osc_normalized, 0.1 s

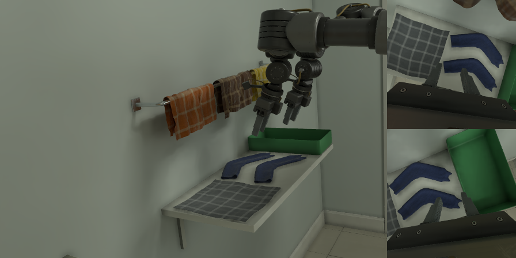R 621 -176 975, 42 -6 -91, -13 -99 1, 46. L 629 77 1000, 40 4 -92, 7 -100 -1, 46. Base. Camera 41 1253 1339, 57 -79 -23, -82 -56 -12

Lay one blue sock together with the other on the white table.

[0.041, 0.035, -0.062, -0.005, -0.031, -0.006, 0.16, 0.051, -0.003, -0.087, -0.005, -0.040, 0.018, 0.16, 0.000, 0.000, 0.000]
